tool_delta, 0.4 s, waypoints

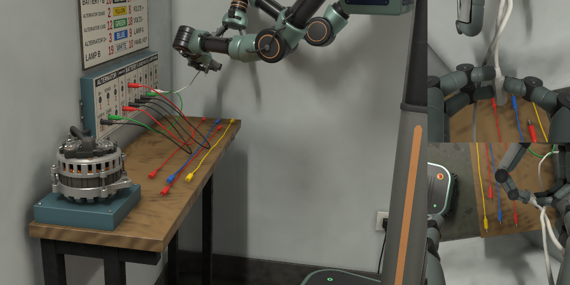R 50 238 1830, -23 90 -36, -95 -14 27, 126, tips 0 -75 145, 12 75 146, -12 75 146. L -16 295 1827, 29 50 82, 90 14 -41, 5, tips 0 12 129, 12 -11 131, -12 -10 130. Base. Camera 501, 0 30 95, 100 -1 0

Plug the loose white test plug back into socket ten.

R500500500t500500500i500499500m500498501 L491498500499500500495t500488493i500511494m500510494 B500500500
